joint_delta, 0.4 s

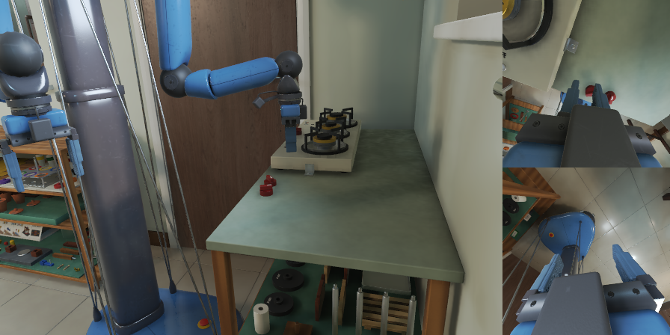R joints 2 -36 141 0 -105 -2, 215 -220 175, 0 0 -100, 0 -100 0, 94. L joints 36 -13 114 0 -101 8, 301 377 106, 0 0 -100, 69 -72 0, 28. Torso joints 784. Base. Camera 957 -358 384, -71 63 -32, 68 73 -7

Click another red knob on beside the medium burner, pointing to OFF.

L318444496501558704500 B500500500
